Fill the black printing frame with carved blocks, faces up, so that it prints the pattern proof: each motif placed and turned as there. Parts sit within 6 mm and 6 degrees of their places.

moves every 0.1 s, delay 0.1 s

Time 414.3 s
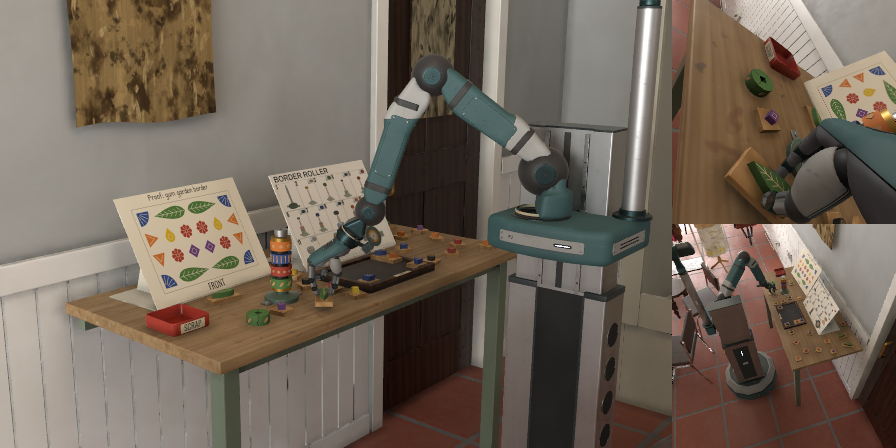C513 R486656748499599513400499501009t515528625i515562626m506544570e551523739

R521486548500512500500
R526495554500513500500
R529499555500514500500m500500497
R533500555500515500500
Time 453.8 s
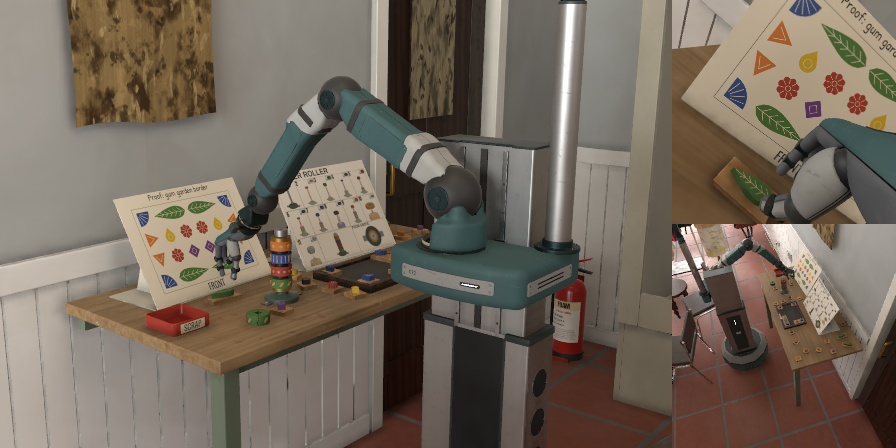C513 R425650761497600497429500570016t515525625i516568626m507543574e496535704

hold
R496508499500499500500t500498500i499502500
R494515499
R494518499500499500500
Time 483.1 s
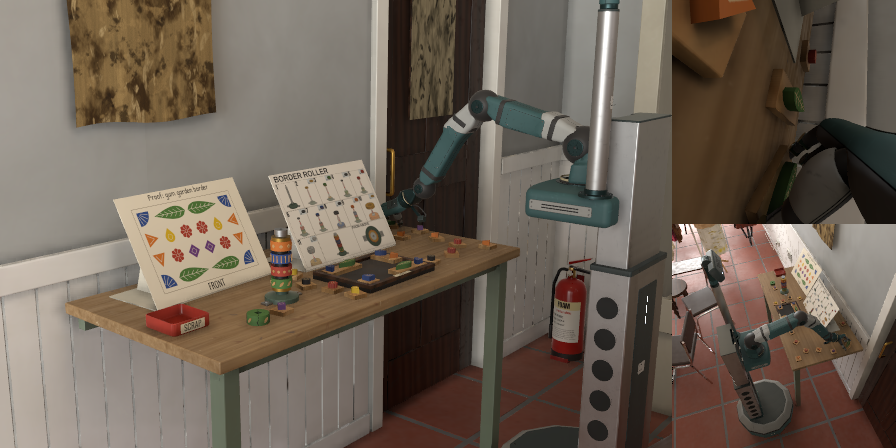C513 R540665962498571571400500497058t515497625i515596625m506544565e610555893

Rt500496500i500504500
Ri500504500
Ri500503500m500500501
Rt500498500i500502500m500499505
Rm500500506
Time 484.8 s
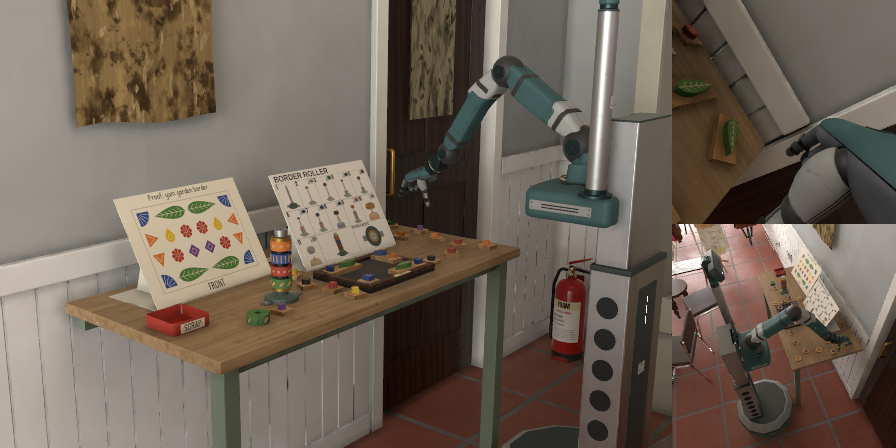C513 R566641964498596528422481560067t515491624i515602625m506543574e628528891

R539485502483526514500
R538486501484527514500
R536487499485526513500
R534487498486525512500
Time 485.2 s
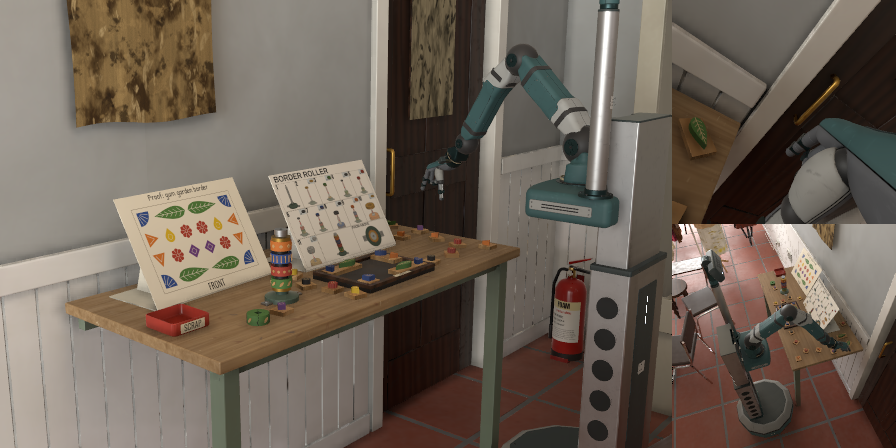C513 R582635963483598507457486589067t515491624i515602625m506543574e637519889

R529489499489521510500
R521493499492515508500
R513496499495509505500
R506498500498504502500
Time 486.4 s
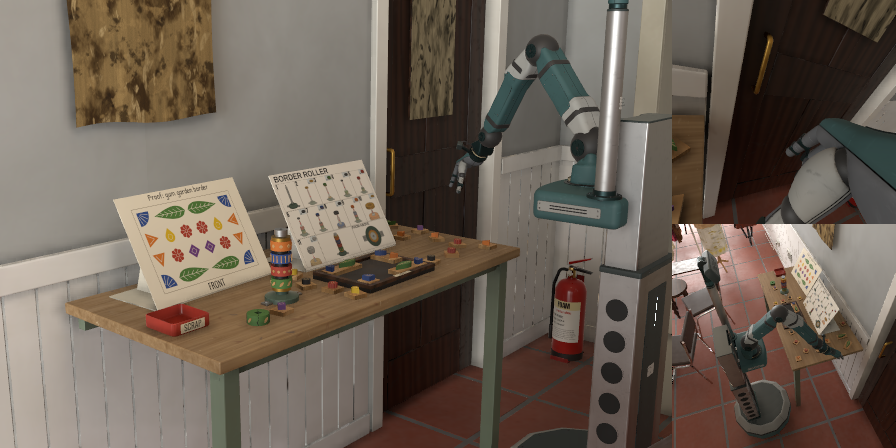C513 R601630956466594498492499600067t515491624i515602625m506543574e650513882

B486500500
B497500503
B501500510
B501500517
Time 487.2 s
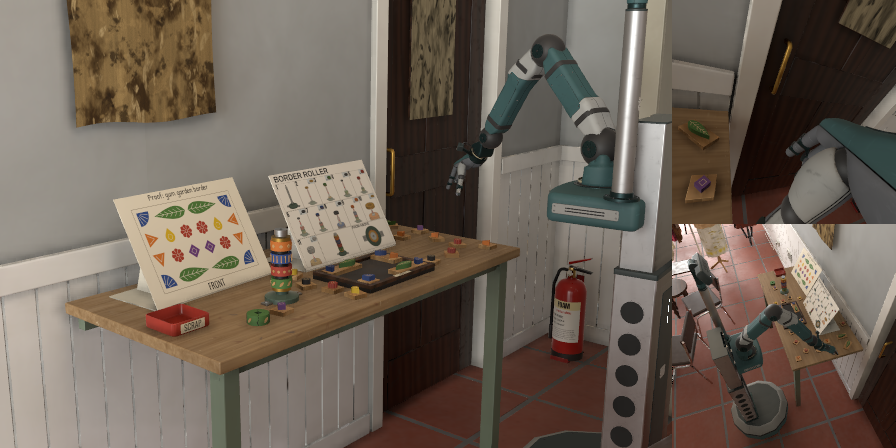C513 R594630944466594495483500599067t515491624i515602625m506543574e652513874

B500500548
R500500499 B500500553
B500500559
B500500564
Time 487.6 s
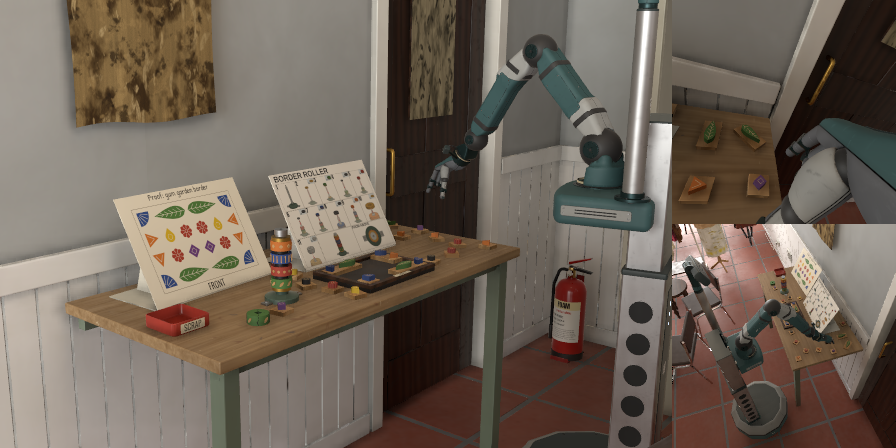C513 R574630924468594489466500594067t515491624i515602625m506543574e642513865

B500500568
B500500571
B500500575
R500500499 B500500578
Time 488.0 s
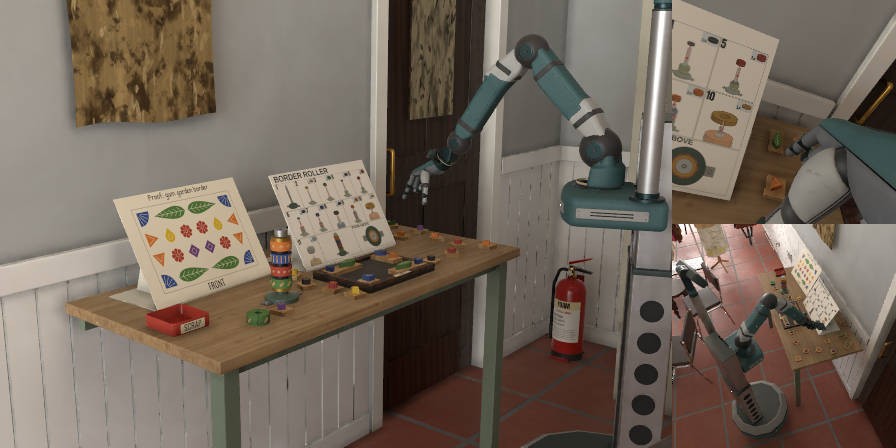C513 R556630900471594483449500586067t515491624i515602625m506543574e635513856

B500500580
B500500581
B500500583
B500500584
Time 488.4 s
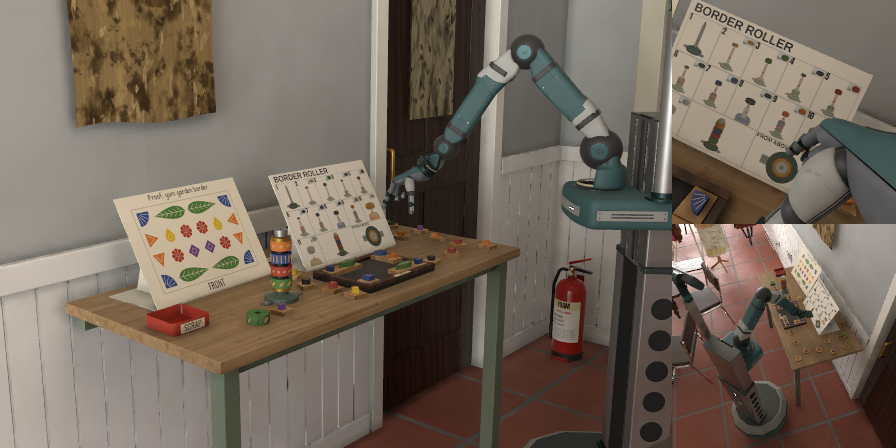C513 R539630859476594475427500568067t515491624i515602625m506543574e627513837

B500500584
B500500583
B500500582
B500500580
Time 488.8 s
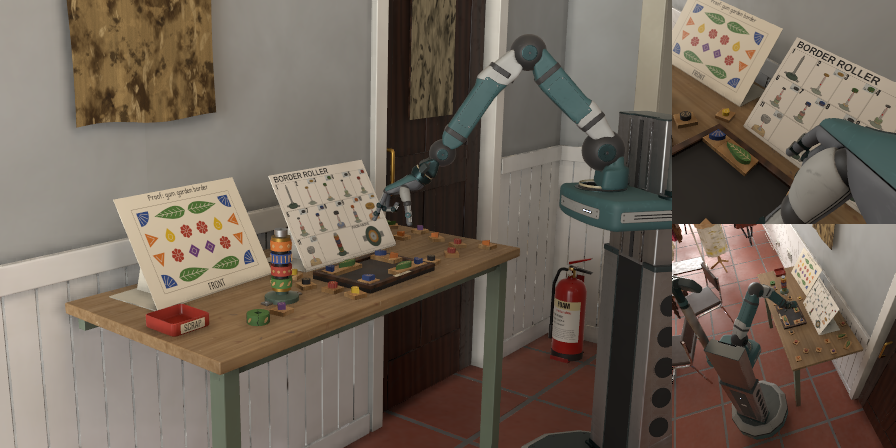C513 R534630824483594471414500550067t515491624i515602625m506543574e625513824

B500500578
B500500575
B500500572
B500500568
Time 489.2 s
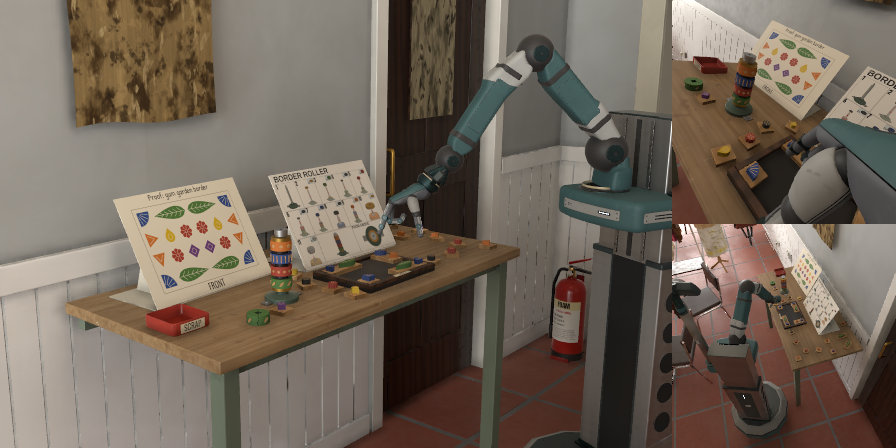C513 R538630786490594467404500529067t515491624i515602625m506543574e626513807

B500500563
B500500559
B500500554
R500499500 B500500549
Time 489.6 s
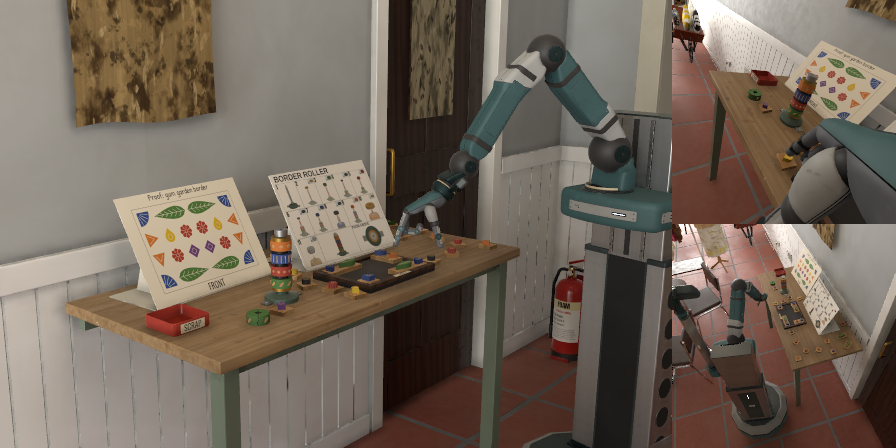C513 R548630754497594466400500508067t515491624i515602625m506543574e630513792

B500500543
R499500500 B500500537
B500500530
R500500500 B500500523
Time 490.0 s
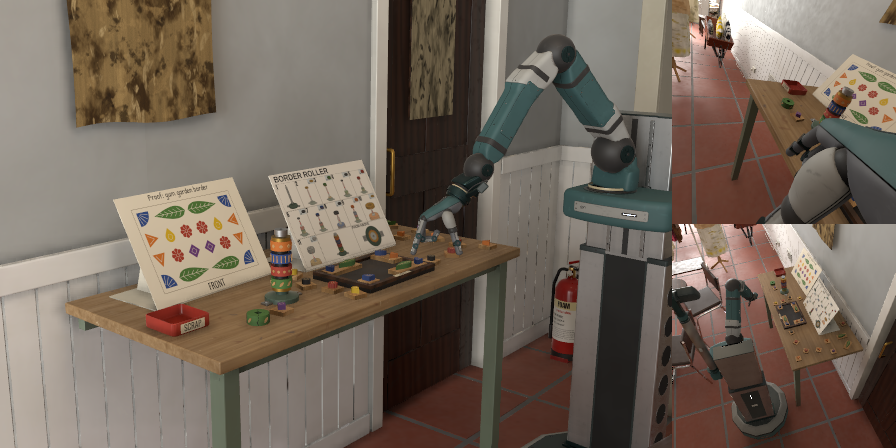C513 R555630739500594466400500498067t515491624i515602625m506543574e633513786

B500500517
R500500501 B500500511
B501500504
B509500500
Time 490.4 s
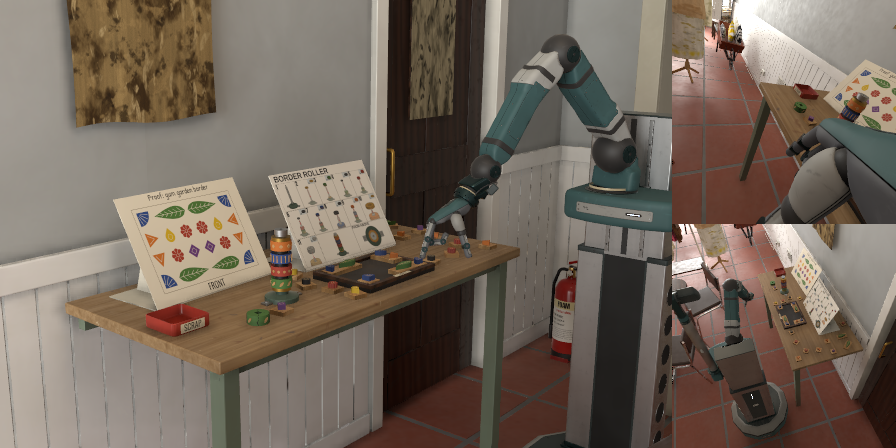C513 R559630733502594466400499493067t515491624i515602625m506543574e635513783

B523500499
B538500500
B549500500
B555500500
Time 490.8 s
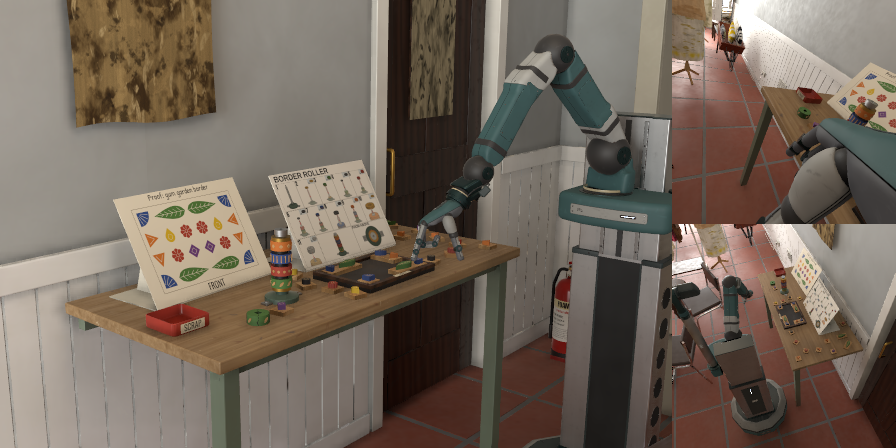C513 R551630724502594466400499493067t515491624i515602625m506543574e629513776

B557500500
B554500500
B546500500
B535500500
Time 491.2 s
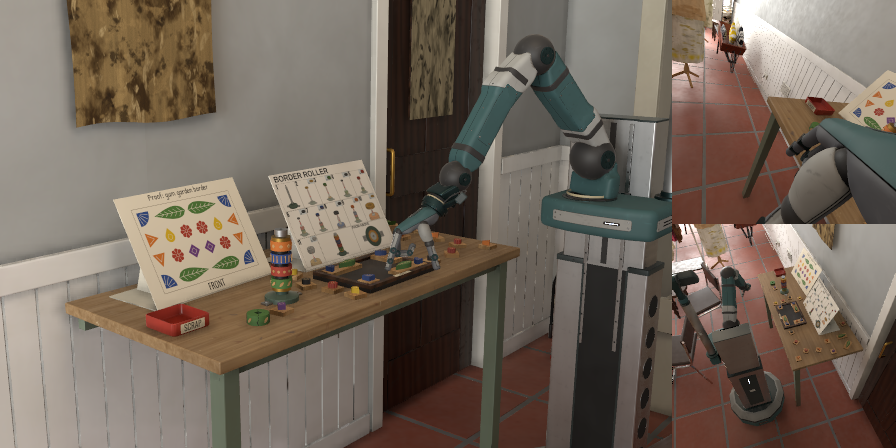C513 R533630705502594466400500493067t515491624i515602625m506543574e610513754

B521500500
B507500499
B500500495
B499500489
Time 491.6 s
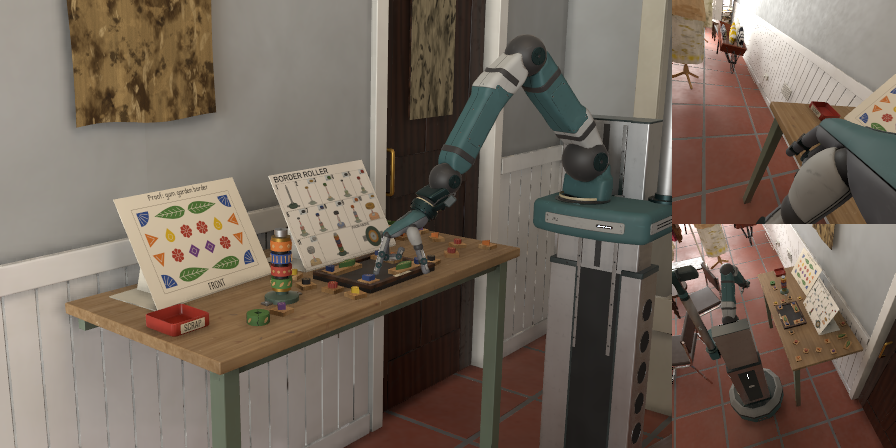C513 R530630702502594466400500494067t515491624i515602625m506543574e606513751

B500500481
B500500474
R499500501 B500500468
B500500462
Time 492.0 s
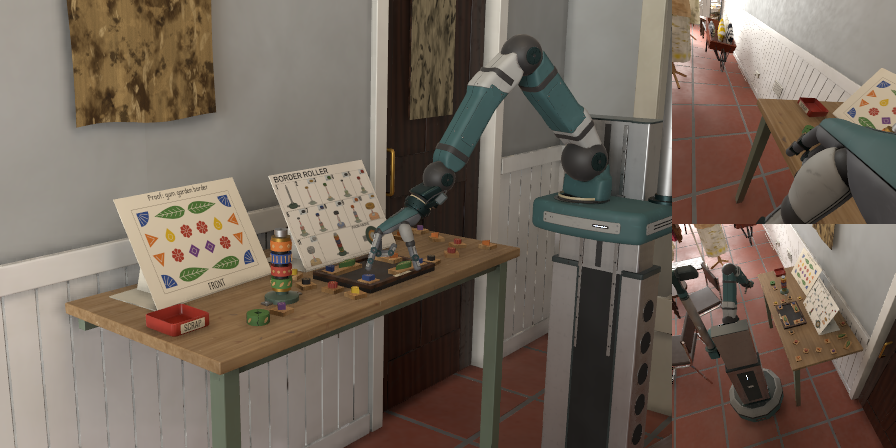C513 R524630710500594466400500500067t515491624i515602625m506543574e604513753

B500500455
B500500450
R500500501 B500500445
B500500440
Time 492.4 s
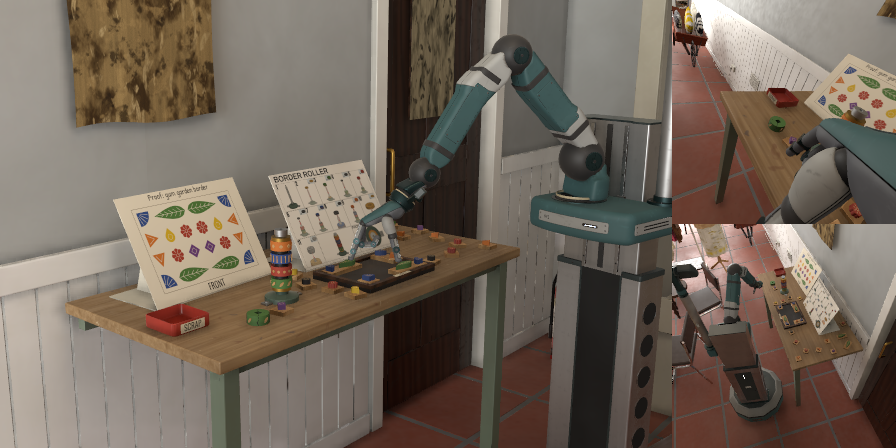C513 R515630731495594467401500514067t515491624i515602625m506543574e600513762

B500500435
B500500431
B500500427
B500500425
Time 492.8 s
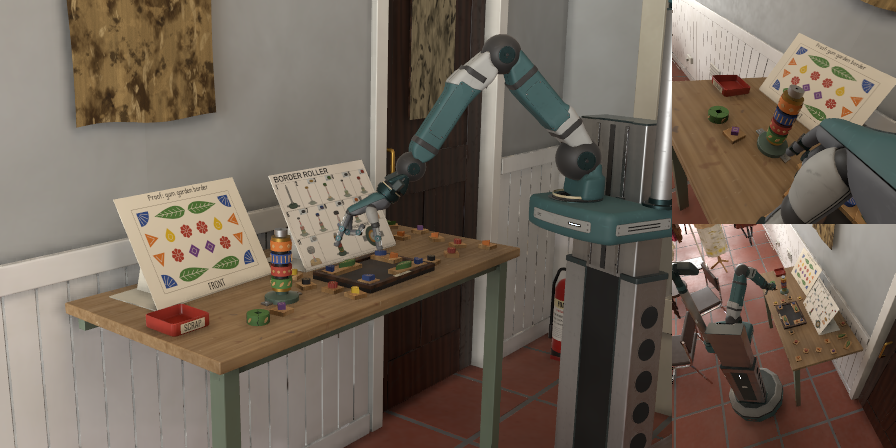C513 R507630762488594468406500534067t515491624i515602625m506543574e596513775

B500500422
R500500501 B500500419
B500500418
B500500417
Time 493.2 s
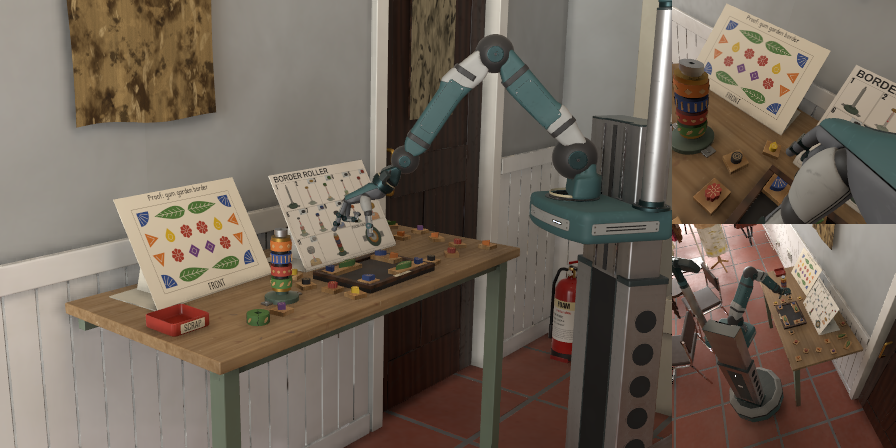C513 R506630806480594473418500558067t515491624i515602625m506543574e596513795

B500500416
B500500416
B500500417
B500500418
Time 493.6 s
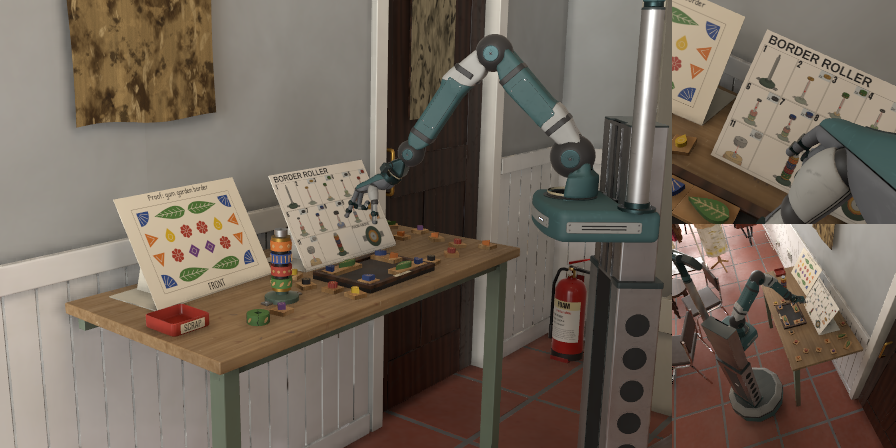C513 R514630841474594478433500575067t515491624i515602625m506543574e599513808

B500500420
B500500423
B500500426
B500500429
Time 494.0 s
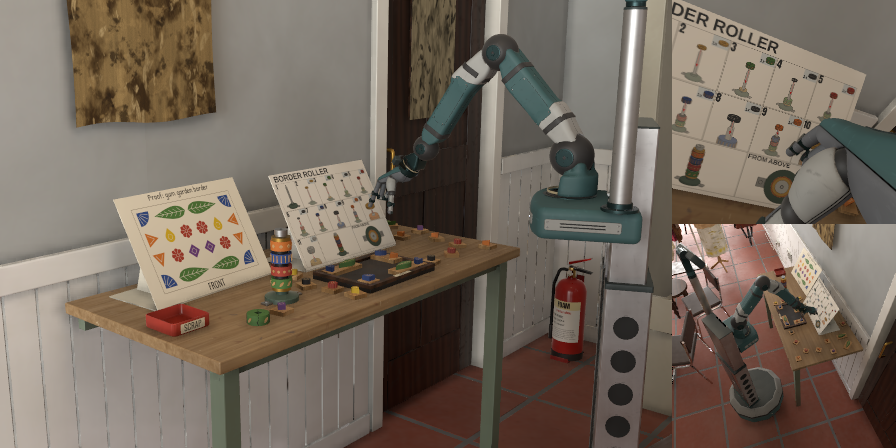C513 R534630879469594485456500590067t515491624i515602625m506543574e608513827

B500500433
B500500437
R500500500 B500500442
B500500447
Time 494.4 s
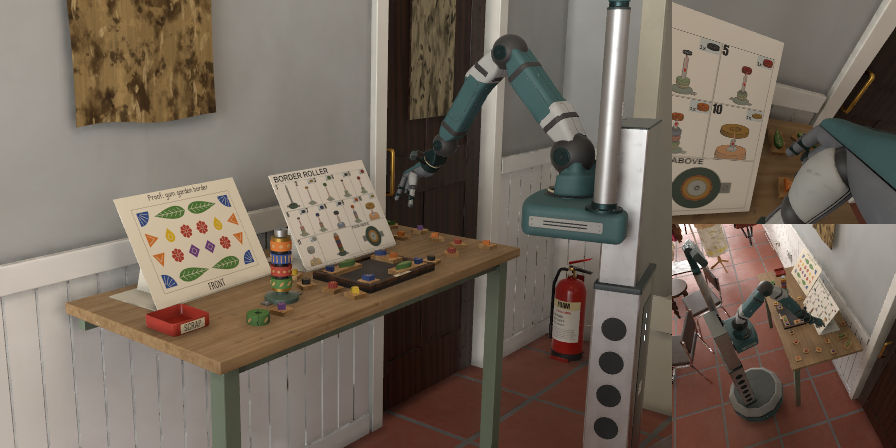C513 R552630900467594491472500596067t515491624i515602625m506543574e615513835

B500500452
B500500458
R500500500 B500500465
B500500471
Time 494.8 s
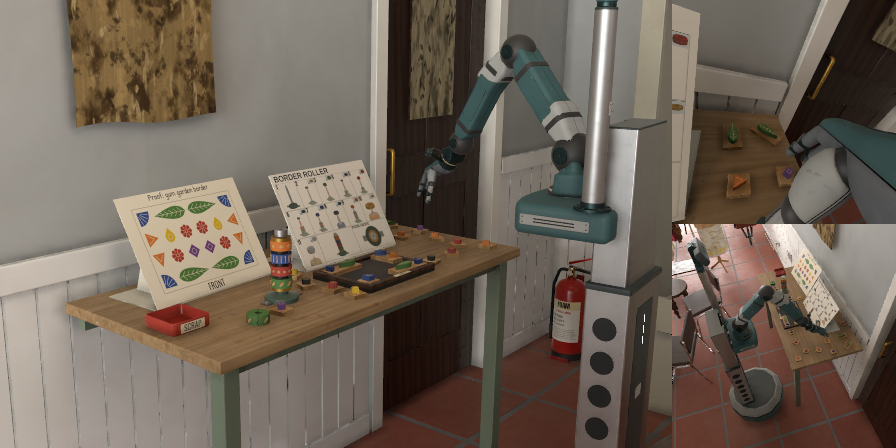C513 R570630916466594496487500599067t515491624i515602625m506543574e624513843

R500499499 B500500478
B500500484
R499500499 B500500491
B503500497
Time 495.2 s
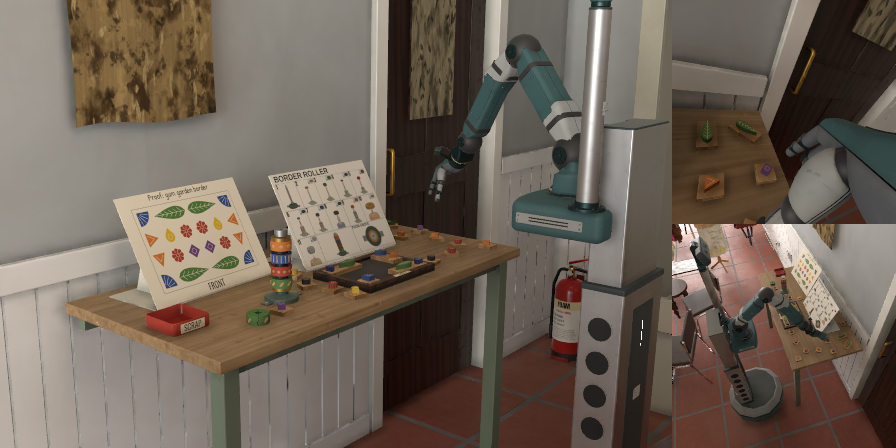C513 R577630920466594498492500600067t515491624i515602625m506543574e627513845

B514500500
B529500501
B541500501
B545500500
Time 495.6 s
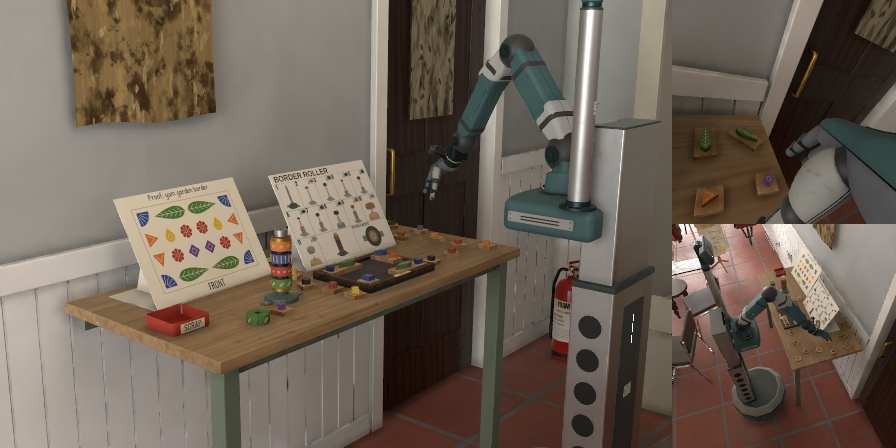C513 R568630928466594498492499600067t515491624i515602625m506543574e618513852

B539500500
B526500500
hold
hold
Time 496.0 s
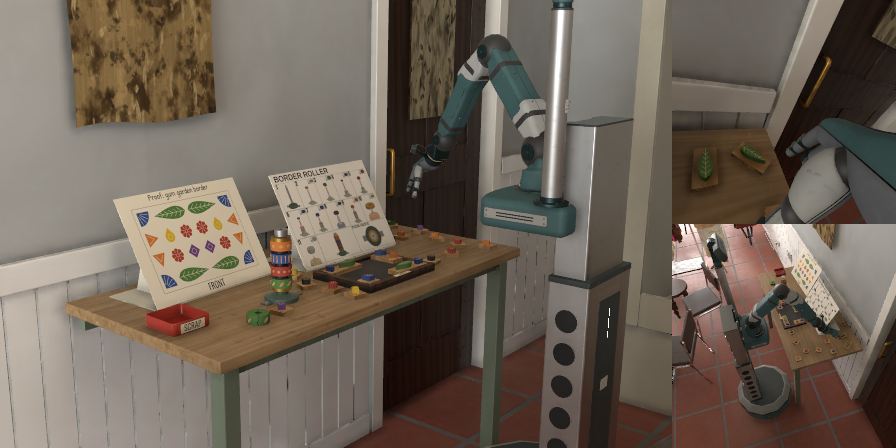C513 R559630936466594497492500600067t515491624i515602625m506543574e609513860

hold
hold
hold
hold
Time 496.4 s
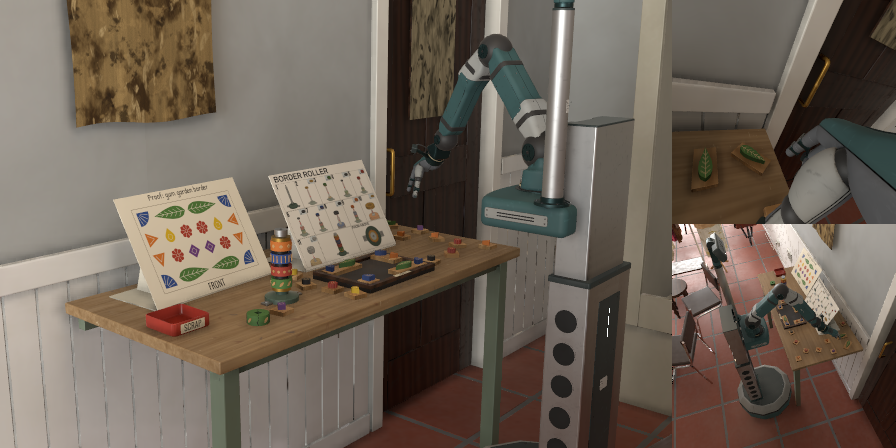C513 R560630935466594498492500600067t515491624i515602625m506543574e610513860

hold
hold
hold
R496505506
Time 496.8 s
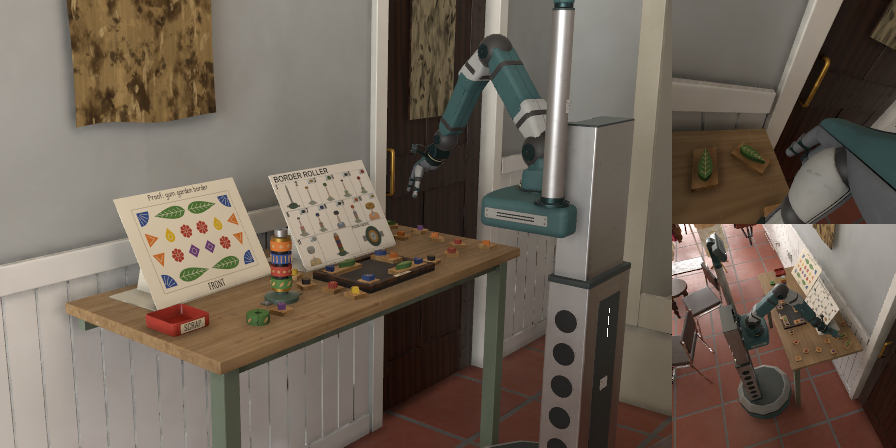C513 R560630935466594498492500600067t515491624i515602625m506543574e610513860

R492510512
R487516520
R483522528
R479527534
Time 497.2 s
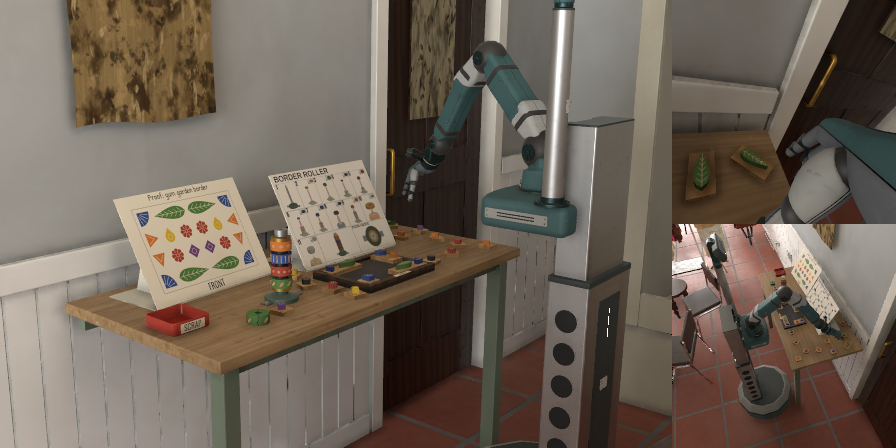C513 R555635942466594497492500600067t515491624i515602625m506543574e607518864

R477529536500499500500
R478528535
R481524531
R486518523
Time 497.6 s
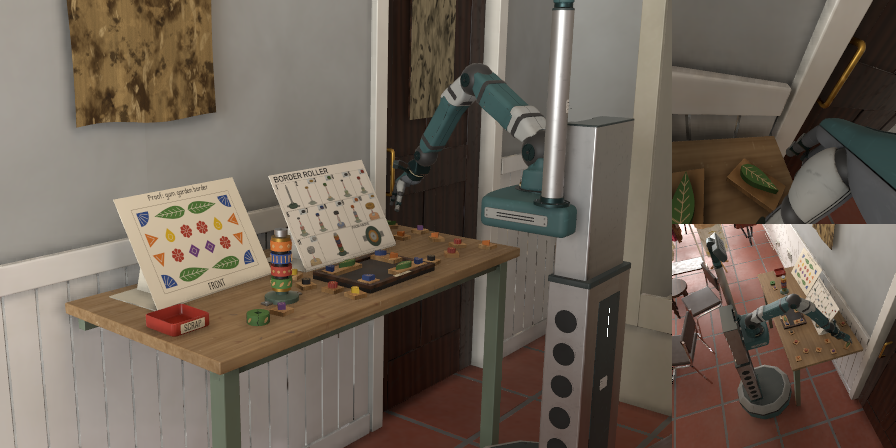C513 R545649959467594496491501600067t515491624i515602625m506543574e599538877

R491512516
R496506508
hold
hold
